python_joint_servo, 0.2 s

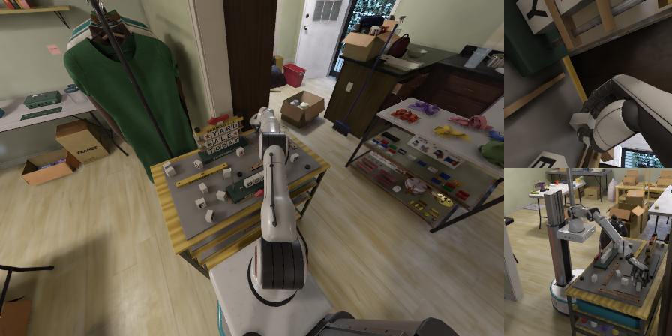R joints 32 71 41 10 26 -73, 842 -478 51, 9 -49 -87, 98 18 0, 21, tips 21 43 176, 34 86 177, 9 86 177, -14 57 87, -30 57 78. Torso joints 540. Base. Head -31 49. Camera 10 114 804, 56 -34 -75, -52 -85 0
arm.servo_j([0.558, 1.238, 0.720, 0.181, 0.458, -1.265])
arm.gripper.move(0.021)
arm.move_thumb(0.021, 0.043, 0.176)
arm.move_index(0.034, 0.086, 0.177)
arm.move_middle(0.009, 0.086, 0.177)
arm.move_ring(-0.014, 0.057, 0.087)
arm.move_little(-0.030, 0.057, 0.078)
torso.move(0.540)
base.move(0.000, 0.000, 0.000)
head.move(-0.548, 0.850)

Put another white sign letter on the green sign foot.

arm.servo_j([0.558, 1.238, 0.720, 0.180, 0.459, -1.265])
arm.gripper.move(0.006)
arm.move_thumb(0.023, 0.067, 0.168)
arm.move_index(0.032, 0.073, 0.173)
arm.move_middle(0.008, 0.074, 0.172)
arm.move_ring(-0.014, 0.058, 0.083)
arm.move_little(-0.030, 0.058, 0.076)
